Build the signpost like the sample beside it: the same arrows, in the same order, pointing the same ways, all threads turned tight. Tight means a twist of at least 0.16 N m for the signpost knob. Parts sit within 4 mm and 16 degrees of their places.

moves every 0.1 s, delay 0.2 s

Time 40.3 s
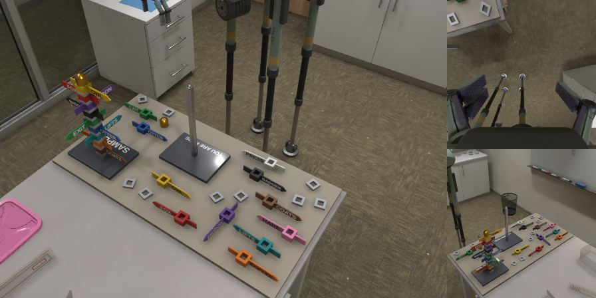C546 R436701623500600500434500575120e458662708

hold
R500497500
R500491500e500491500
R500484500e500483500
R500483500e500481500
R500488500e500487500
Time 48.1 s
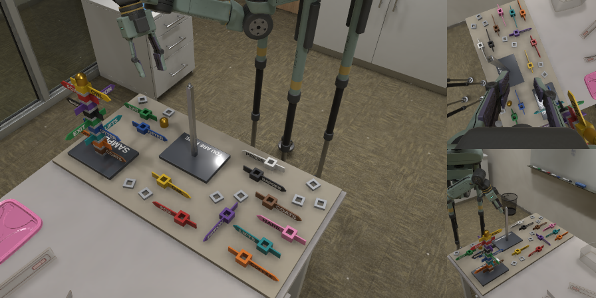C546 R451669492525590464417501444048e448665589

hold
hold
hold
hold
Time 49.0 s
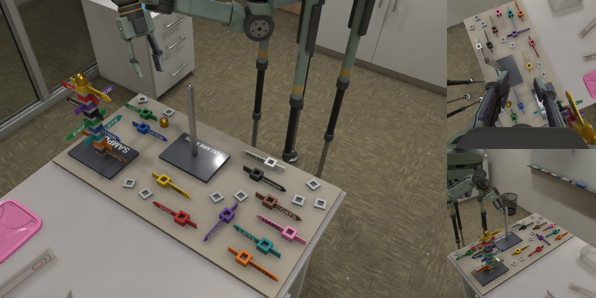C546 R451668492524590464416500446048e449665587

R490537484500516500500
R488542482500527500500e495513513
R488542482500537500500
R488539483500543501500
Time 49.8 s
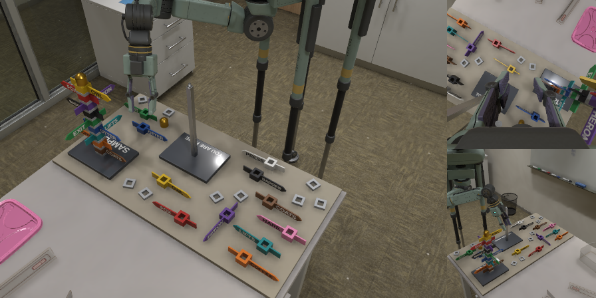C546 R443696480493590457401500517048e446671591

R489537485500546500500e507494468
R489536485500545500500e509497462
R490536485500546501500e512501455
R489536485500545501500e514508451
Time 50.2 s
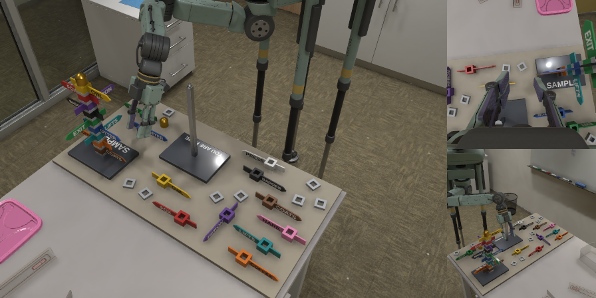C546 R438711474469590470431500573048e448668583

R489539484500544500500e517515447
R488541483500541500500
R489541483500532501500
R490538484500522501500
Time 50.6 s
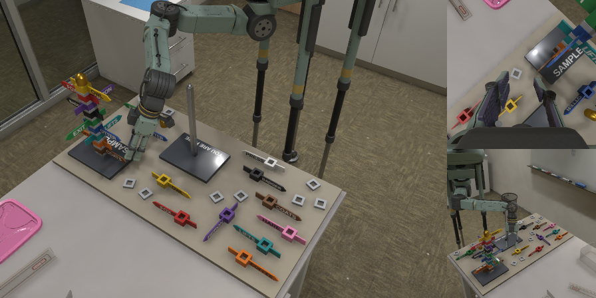C546 R433726468457590494487500599048e454671564

R493530489500511500500
R496521493499504500500
R498511497
hold
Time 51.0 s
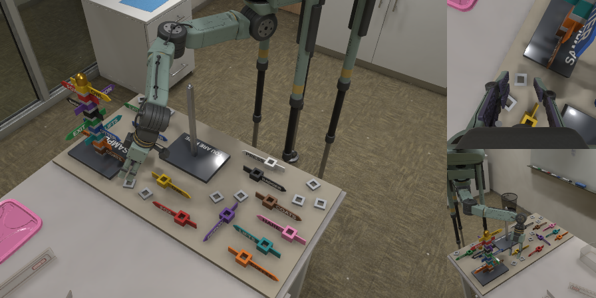C546 R430740462457590507514499599048e460681549

R500500500500500500500
hold
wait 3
R500511501e500501498
R500522501500501500500
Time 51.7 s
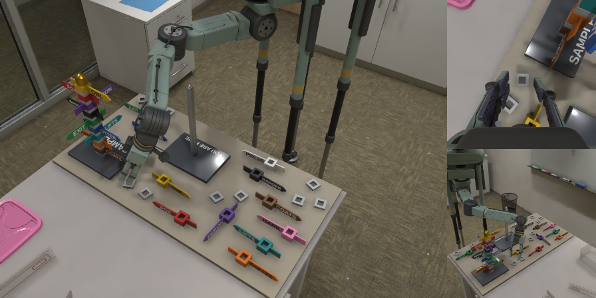C546 R430742461457590506515500599048e460683548

R500526501
R500522500
R500515500
R500508500500500500477
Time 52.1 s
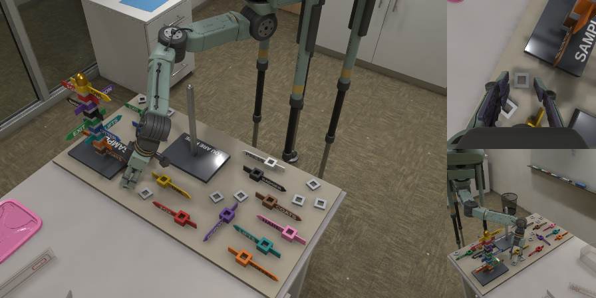C546 R430748462457590507515500599048e460685548

R500503500
hold
R500502500
hold
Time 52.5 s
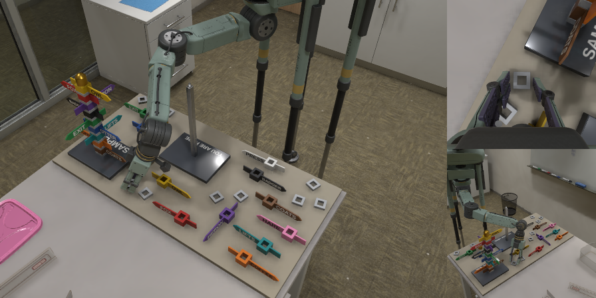C546 R430753462457590507516500599041e460688547

hold
hold
hold
hold
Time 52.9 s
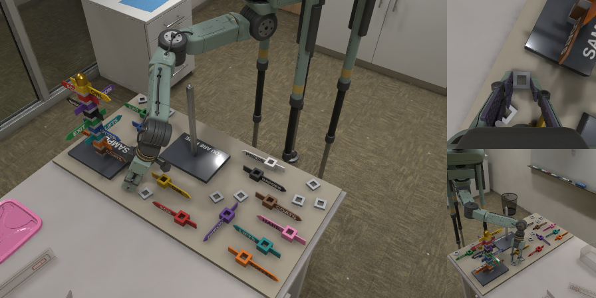C546 R430753462457590507516500599033e460688547

R502491504
R504478509
R508465520e489475519
R511460532500501499500
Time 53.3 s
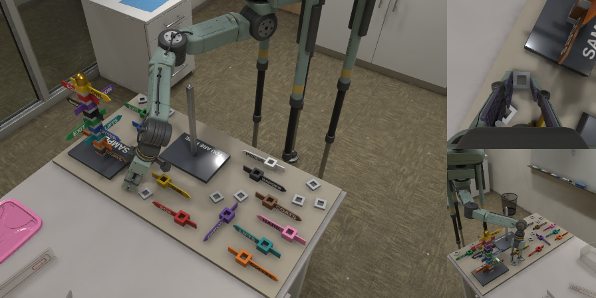C546 R430753462457590507516500599033e460687548

R512459543500503498500
R511461550500505496500
R507464554500506496500e485477546
R502466557500507495500e487479550
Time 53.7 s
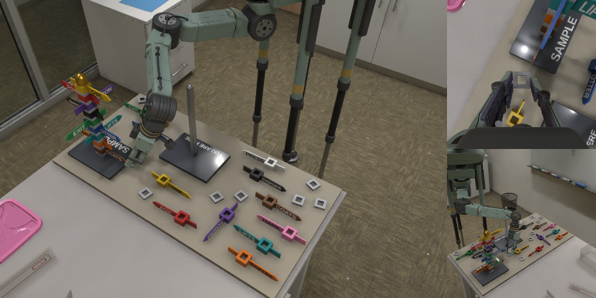C546 R433739471457590506516501599033e454677560

R496468558500508495500e490481551
R491471558500509495500e493485551
R486471558501510496500e496486551
R482471558501510497500e499487551
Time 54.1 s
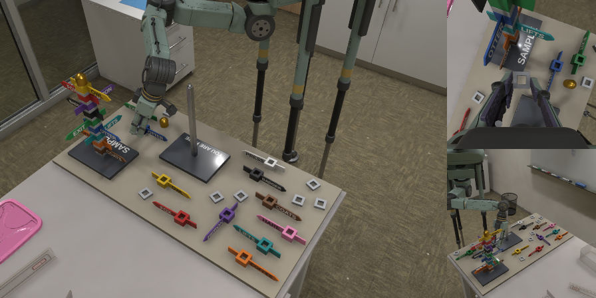C546 R436723496463592508525501597033e449669581

R479471556501509499500e503486548
R477470555501509500500e506486546
R475468553501509501500e508486542
R474465550502509502500e510485536
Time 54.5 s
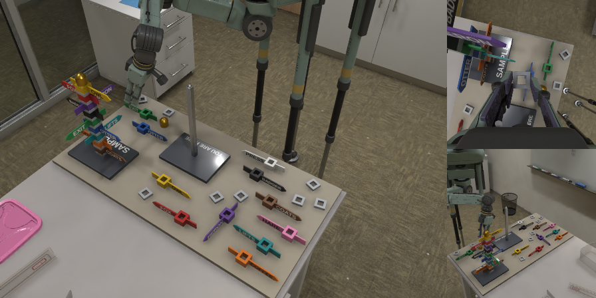C546 R429712519467594513538500593033e448663602

R474463548502508504500e512483531
R475461546503508504500e514481526
R475458543503507504500e515480522
R476455540503506503500e514481517
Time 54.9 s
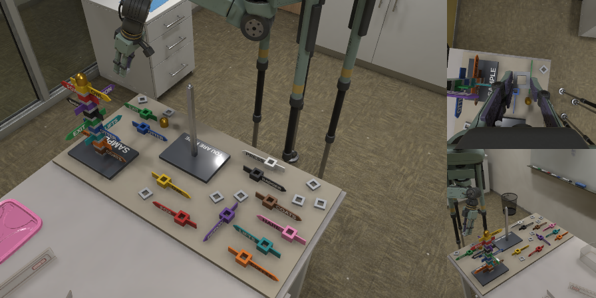C546 R419697541467593518548500588033e453657617

R479456534502504503500e513483513
R482460529501503502500e512485509
R487469521e509488505
R491477514e506491502
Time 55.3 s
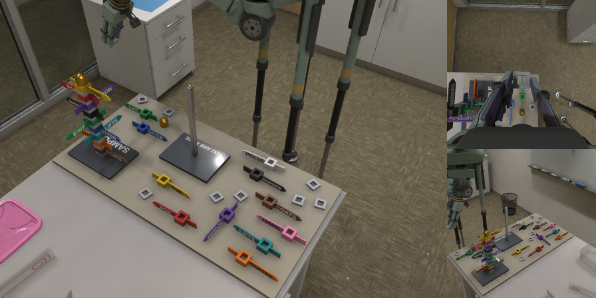C546 R410680557465591524556500583033e458650625

R495487507
hold
R500500500
hold
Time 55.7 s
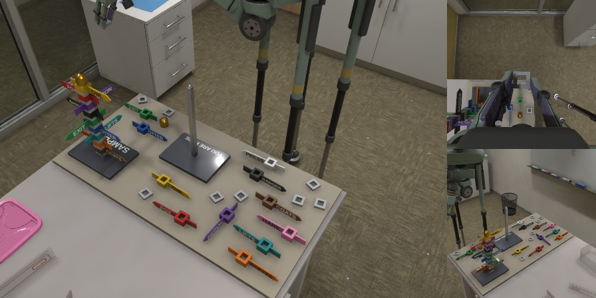C546 R406669564464590524557500582033e461646627

B500501500
B499503500
B498506500
B497510500
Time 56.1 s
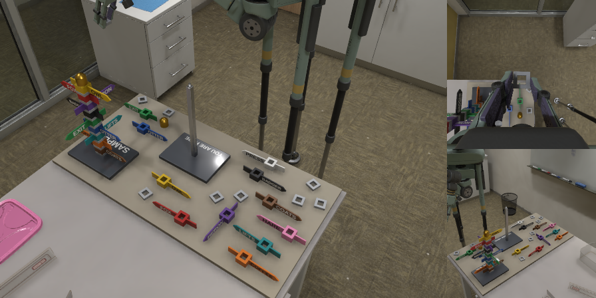C546 R406669564464590525557500582033e461646627

B495515499
B493519499
B492523500
B490527500
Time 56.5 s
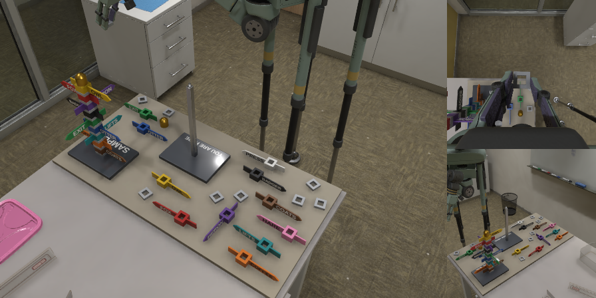C546 R408669562464590525557500582033e464646624

B489530500
B488533500
B487537500
B486540499
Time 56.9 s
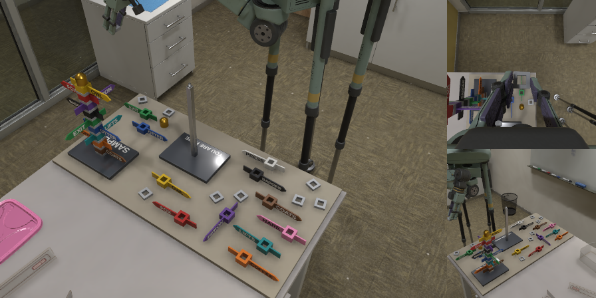C546 R416670553464590525557500582033e472646616

B485542499
B485543500
B484545500
B484546500
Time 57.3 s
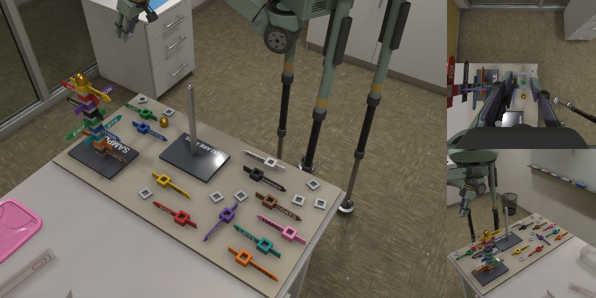C546 R427669543464590525557500582033e484646604

B484546500
B484546500
B483547499
B483546499
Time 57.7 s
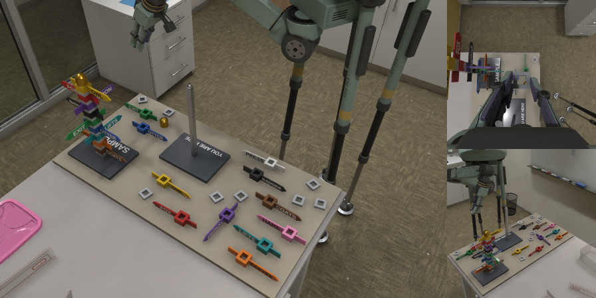C546 R442669527464590525557500582033e498646590

B484545499
B485543500
B486542500
B486540500
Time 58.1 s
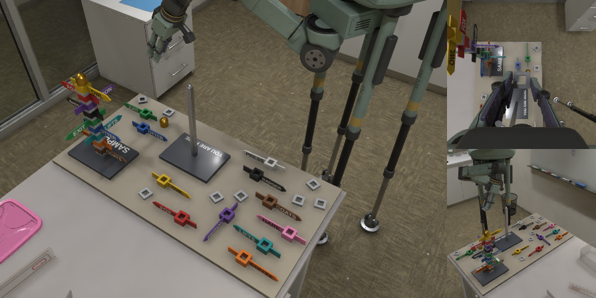C546 R456669514464590525557500582033e512646576

B487538500
B487534500
B489531500
B490528499
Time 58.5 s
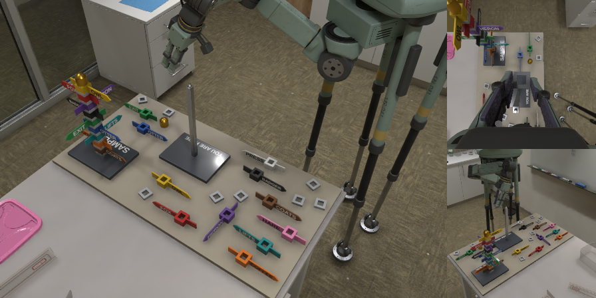C546 R468669501464590525557500582033e524646564

B492524499
B493520500
B495515500
B496511500
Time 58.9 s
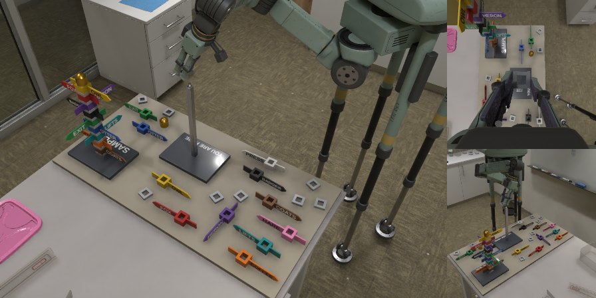C546 R477669492464590525557500582033e533646555

B497507500
hold
hold
hold
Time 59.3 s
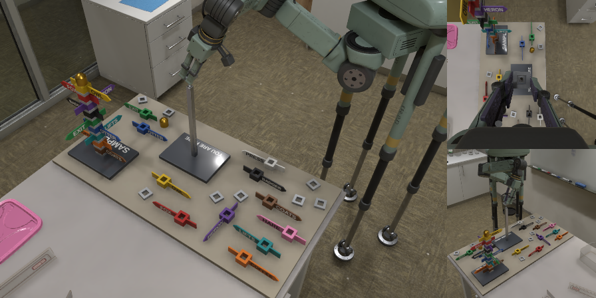C546 R481669489464590525557500582033e537646551

hold
hold
hold
hold
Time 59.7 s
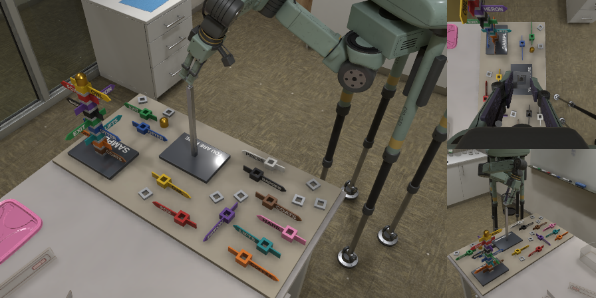C546 R481669489464590525557500582033e537646551

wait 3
R498505502
R496510503
R496514503
R498514501
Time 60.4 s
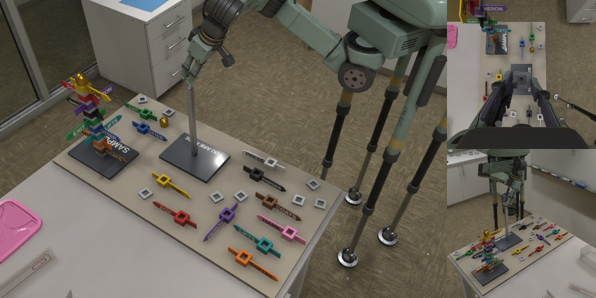C546 R481670489464590525557500582033e537646551

R500515500
R501515499
R500519500
R500524500e498508506
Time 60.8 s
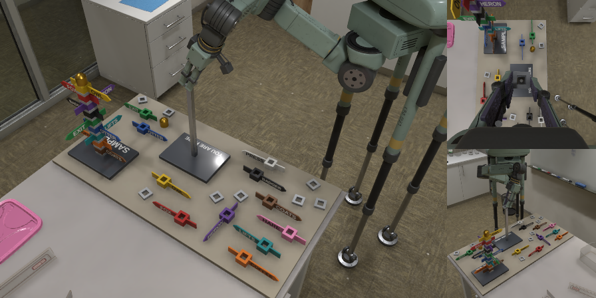C546 R480677490464590525557500582033e536649553

R500534501e497512508
R500543500e494518508
R500551500e493523510
R500554500e493524508
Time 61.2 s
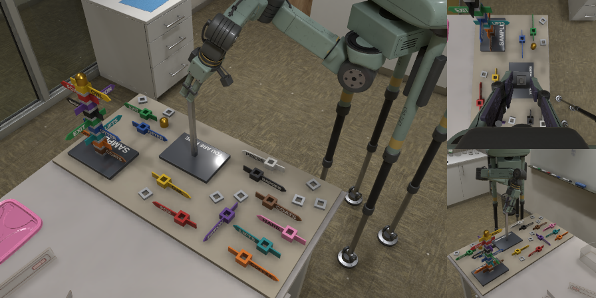C546 R480688490464590525557500582033e534653555

R500555500e493525507
R500555500e493526506
R500554500e493526504
R500555501e494527504
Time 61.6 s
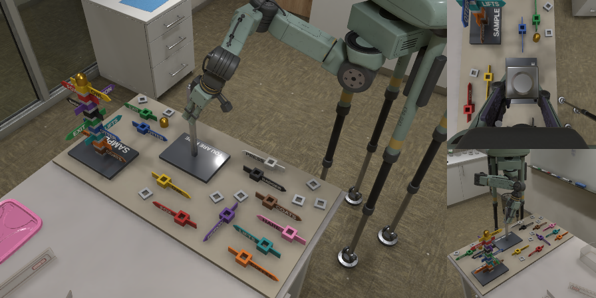C546 R480710489464590525557500582033e531663559

R500555500e494526501
R500554500e495526502
R500548500e496524502
R500540500e497520501
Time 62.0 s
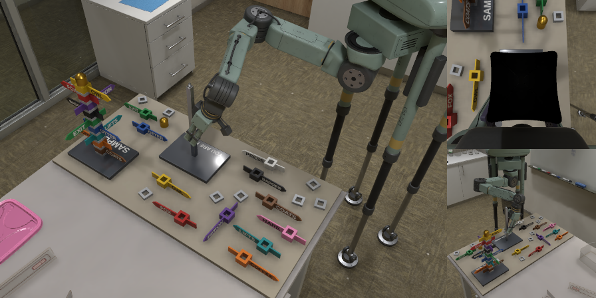C546 R480733489464590525557500582033e529674560

R500527500
R500516500500500500515
R500507500
hold
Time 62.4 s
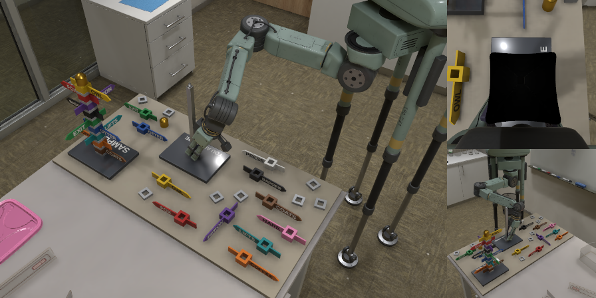C546 R480748490464590525557500582033e527682560

hold
R500500500
hold
hold
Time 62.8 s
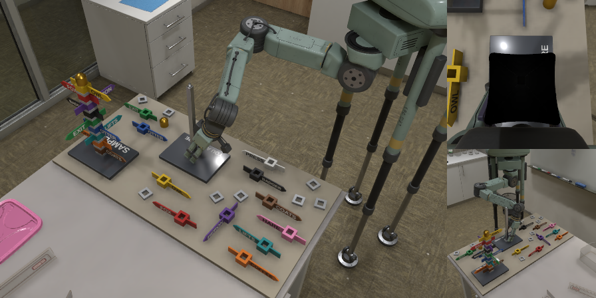C546 R480749490464590525557500582048e527683560

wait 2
R504489498
R509479494
R519471484e499483492
R530472474
R540480464e493482472
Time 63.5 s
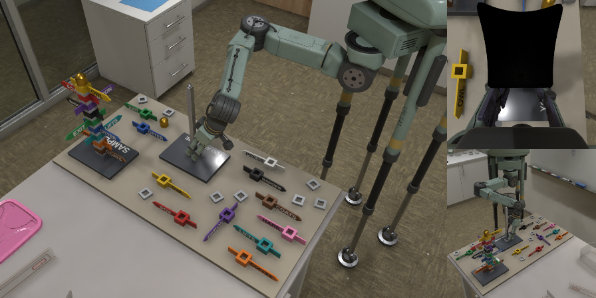C546 R482744488464590525557500582048e527681560

R546493459500501500500e492479463
R548502458500502500500e491485457
R550505458500502499500e491495454
R552506459500502499500e495489451
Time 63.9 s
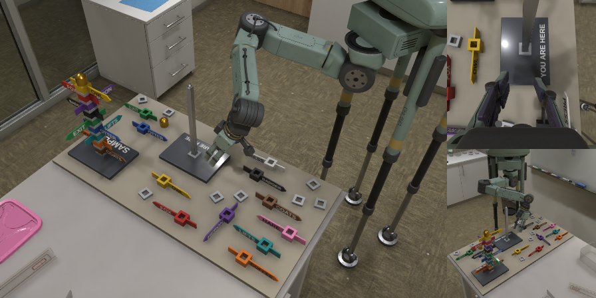C546 R499737473464590525558500582048e525674550

R551504461500502500500e499484448
R552500462e500490449
R552500464500501499500e501500449
R546501467e503502453
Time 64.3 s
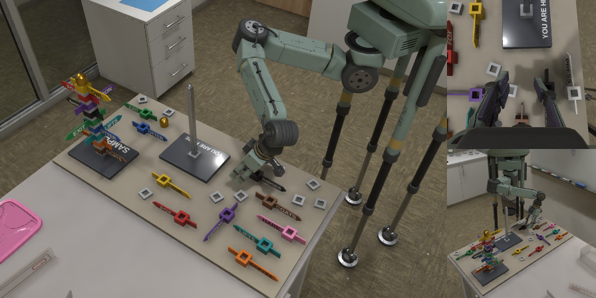C546 R519739456464590526560500580048e522668530

R538502471
R525505481
R516509488
R506507495
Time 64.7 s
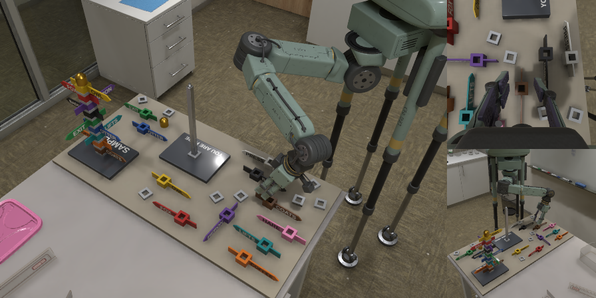C546 R537739443465590527560500580048e523668510

hold
hold
hold
hold
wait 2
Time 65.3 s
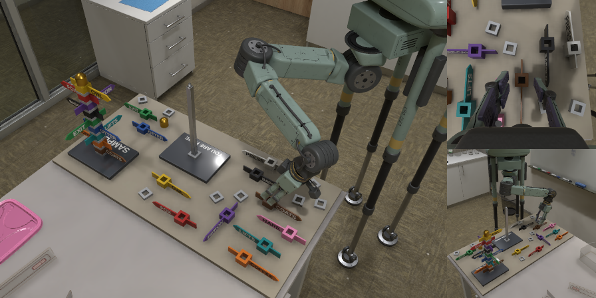C546 R540741441465590527560500580048e524670505

R500511500
R500522500
R500526500
R500522500
R500514500
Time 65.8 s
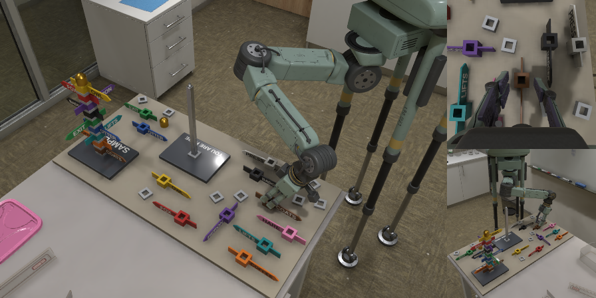C546 R540747441465590527561500580048e523673505

R500508500500501500476
hold
R501502500500500500500
Re501496499
